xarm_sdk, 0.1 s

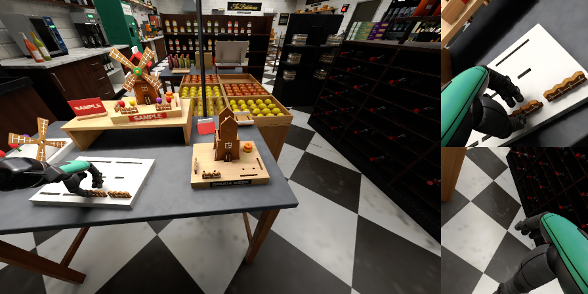R 278 -487 293, 1 0 -100, 78 -62 1, 96, tips 15 -12 123, 21 106 124, 4 106 125, -13 107 122, -28 104 102. L 462 362 58, -2 -1 -100, -99 13 2, 17, tips 15 -31 125, 24 -63 126, 6 -63 125, -10 -41 65, -21 -39 59. Base. Head -4 30. Camera 163 -7 450, 77 -7 -63, -8 -100 1
right.set_servo_cartesian([278.2, -487.1, 293.4, 179.7, -0.1, 51.5])
right.set_gripper_position(850)
right.move_thumb(14.9, -12.0, 123.1)
right.move_index(21.1, 105.6, 124.2)
right.move_middle(4.0, 106.3, 125.3)
right.move_ring(-12.5, 106.7, 121.6)
right.move_little(-28.2, 104.4, 102.2)
left.set_servo_cartesian([462.0, 362.1, 58.4, 178.8, -0.5, -97.3])
left.set_gripper_position(150)
left.move_thumb(14.8, -31.1, 124.6)
left.move_index(24.2, -62.8, 125.7)
left.move_middle(6.3, -63.2, 125.4)
left.move_ring(-9.8, -40.7, 65.4)
left.move_little(-21.3, -39.1, 59.4)
base.move(0.0, 0.0, 0.0)
head.move(-4.5, 29.6)

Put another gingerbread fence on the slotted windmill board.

right.set_servo_cartesian([278.2, -487.3, 293.4, 179.7, -0.1, 51.5])
left.set_servo_cartesian([462.1, 362.1, 49.1, 178.9, -0.5, -97.3])
left.set_gripper_position(68)
left.move_thumb(14.8, -36.1, 124.6)
left.move_index(24.2, -56.8, 125.7)
left.move_middle(6.3, -58.2, 125.4)
left.move_little(-20.8, -39.4, 58.8)
